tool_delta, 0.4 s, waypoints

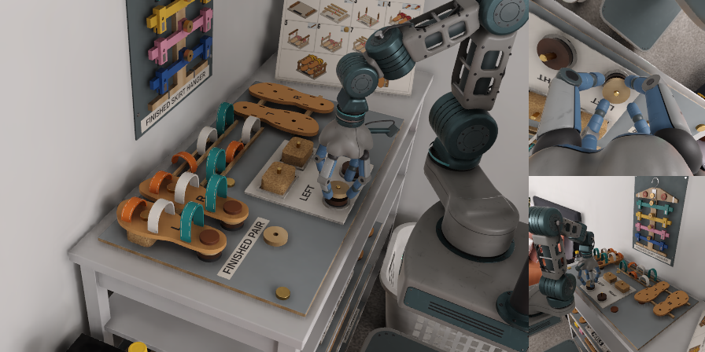R 213 806 1094, 0 100 0, -62 0 -79, 62, tips 0 -41 158, 32 0 163, 0 40 157, -33 0 163. Base. Camera 876, 4 59 81, 100 -6 0

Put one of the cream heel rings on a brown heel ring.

R500500511500500500501t500500500i495500499m500500500r505500499 B500500501
